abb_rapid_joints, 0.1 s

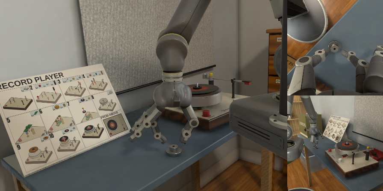R joints -24 12 36 139 -22 33 -7, 243 304 57, 2 5 -100, 35 94 5, 37, tips 0 -32 176, 30 123 159, 0 29 178, -30 124 157. Torso joints 630. Base. Camera -485 604 390, 93 -28 -24, -31 -95 -9
MoveAbsJ [-23.7,11.9,36.5,139.4,-22.3,33.2,-6.8], vmax, fine, tool0;
g_MoveTo 37.3;
Set_thumb [0.0,-31.6,176.1];
Set_index [30.3,123.0,158.6];
Set_middle [0.0,29.0,178.0];
Set_ring [-30.3,124.3,157.2];
Set_torso [630.0];
Set_base [0.0,0.0,0.0];

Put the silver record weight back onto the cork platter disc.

MoveAbsJ [-25.7,14.1,34.8,139.7,-24.7,30.9,-3.2], vmax, fine, tool0;
g_MoveTo 37.6;
Set_thumb [0.0,-31.5,176.2];
Set_index [30.3,125.2,157.0];
Set_middle [0.0,29.3,178.1];
Set_ring [-30.3,125.0,157.3];
